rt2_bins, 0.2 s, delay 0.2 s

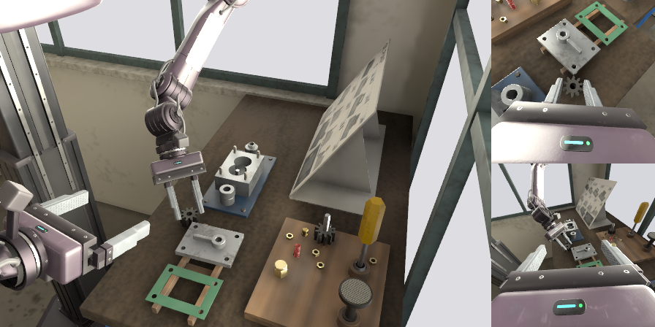R 385 -147 1059, -8 95 -29, 100 8 -3, 110. L 315 77 853, 56 -34 -76, -52 -85 0, 40. Base. Camera 788 -380 1463, -46 66 -60, 82 58 0

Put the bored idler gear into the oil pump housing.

0 128 128 128 128 128 128 0 128 128 143 128 128 128 176 128 128 128
